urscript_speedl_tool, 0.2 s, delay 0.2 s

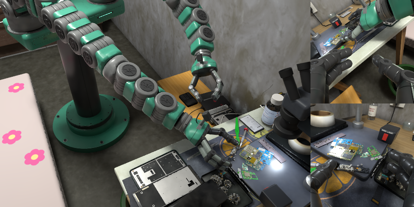R 212 662 499, 82 32 -48, -45 -16 -88, 91, tips 0 -55 145, 12 53 147, -12 53 147. L 169 624 710, 1 40 -91, -92 37 16, 34, tips 0 26 145, 12 -25 147, -12 -25 147. Camera 702, -1 68 73, 100 1 0

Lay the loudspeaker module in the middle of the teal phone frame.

speedl(in_tool([-0.023, -0.004, 0.009, -0.02, 0.00, 0.01]), a=5) # right
rq_move(72) # right
set_thumb([0.000, 0.000, 0.000]) # right
set_index([0.000, 0.000, 0.000]) # right
set_middle([0.000, 0.000, 0.000]) # right
speedl(in_tool([0.000, 0.000, 0.000, 0.00, 0.00, 0.00]), a=5) # left
rq_move(184) # left
set_thumb([0.000, 0.000, 0.000]) # left
set_index([0.000, 0.000, 0.000]) # left
set_middle([0.000, 0.000, 0.000]) # left
